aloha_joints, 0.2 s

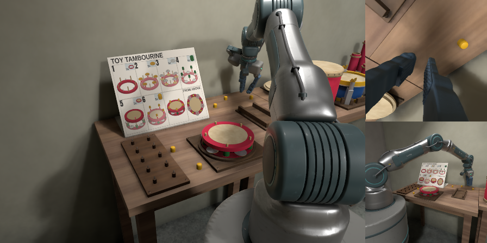R joints 21 60 54 1 53 28, 770 -285 53, 23 -7 -97, 75 64 13, 19. Torso joints 45. Camera -230 273 491, 85 -23 -48, -27 -96 -1
[0.373, 1.046, 0.935, 0.022, 0.918, 0.494, 0.21, 0.045]

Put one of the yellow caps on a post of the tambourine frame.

[0.407, 1.090, 0.864, 0.005, 0.900, 0.476, 0.21, 0.045]
